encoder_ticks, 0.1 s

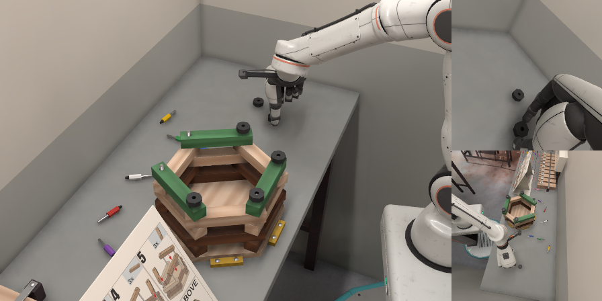R joints 33 11 118 -60 42 75, 475 -376 28, 0 1 -100, 14 -99 -1, 18, tips 21 38 177, 21 93 179, 9 62 105, -14 57 94, -30 56 84. Torso joints 404. Base. Camera 424 879 969, 11 -75 -65, -99 -15 0
2427,2170,3386,1360,2529,2898,18,21,38,177,21,93,179,9,62,105,-14,57,94,-30,56,84,404,0,0,2048

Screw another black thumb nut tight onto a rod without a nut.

2428,2177,3392,1348,2518,2919,11,21,42,177,22,86,179,9,62,105,-14,57,93,-30,56,84,405,0,0,2048
